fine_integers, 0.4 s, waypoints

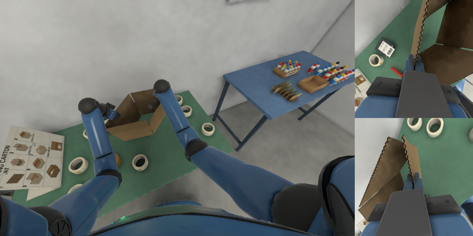R 694 42 389, 49 6 -87, -45 -84 -31, 7. L 617 315 371, 48 -10 -87, -50 -85 -18, 7. Base. Camera 105 -5 978, 61 -5 -79, -7 -100 0
69400,4215,38930,-27502,7969,-6938,727,61711,31504,37107,-28730,8575,-7934,716,0,0,0

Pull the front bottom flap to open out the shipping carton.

68311,4910,37961,-29218,6358,-4916,0,65339,32085,37096,-30303,6602,-6067,0,14,7,2
